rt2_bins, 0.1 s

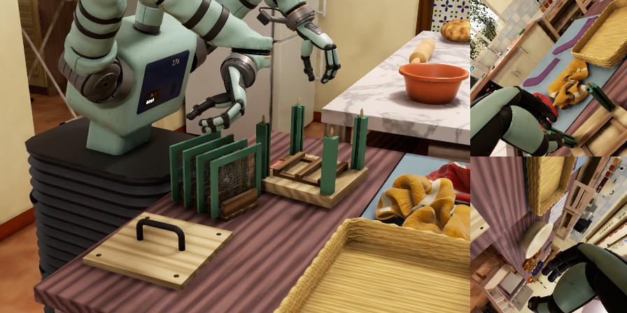R 474 -376 240, -49 -80 -34, 87 -48 -12, 33, tips 12 16 104, 18 62 105, 3 62 105. L 543 -10 240, 2 -2 -100, -100 10 -2, 16, tips 13 -25 104, 18 -55 105, 4 -54 105. Base. Camera 986 -1212 564, -44 82 -37, 88 47 0

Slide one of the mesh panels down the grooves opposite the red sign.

0 128 128 128 128 128 128 151 128 128 128 128 128 128 128 128 128 128 128 128 128 128 128 255 128 125 127 127 130 127 128 129 127 128 128 128
